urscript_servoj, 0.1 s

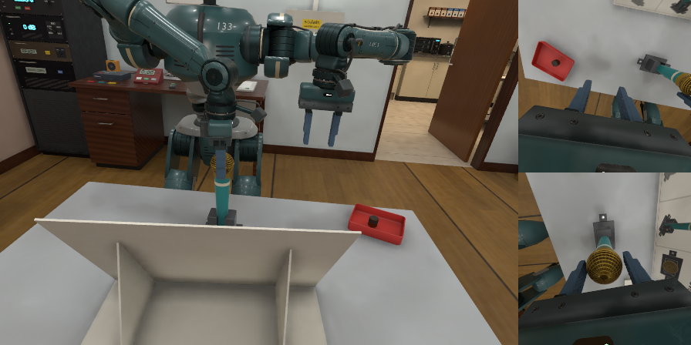R joints 112 -11 -121 82 -60 60 161, 401 106 194, 0 1 -100, 99 14 0, 64. L joints 106 75 -100 120 97 -92 45, 374 325 270, 0 -1 -100, 0 -100 1, 46. Torso joints 412. Base. Camera 1036 228 506, -89 -5 -45, -8 100 5
servoj([1.9536, -0.1879, -2.1179, 1.4369, -1.0415, 1.0499, 2.8084]) # right
rq_move(108) # right
servoj([1.8563, 1.3093, -1.7512, 2.0918, 1.6883, -1.6098, 0.7804]) # left
rq_move(149) # left
set_torso([0.412])
set_base([0.000, 0.000, 0.0000])

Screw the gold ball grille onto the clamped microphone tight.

servoj([1.9302, -0.1763, -2.0951, 1.4346, -1.0744, 1.0716, 2.6192]) # right
servoj([1.8564, 1.3084, -1.7513, 2.0917, 1.6883, -1.6099, 0.7811]) # left
set_base([0.000, 0.000, 0.0001])
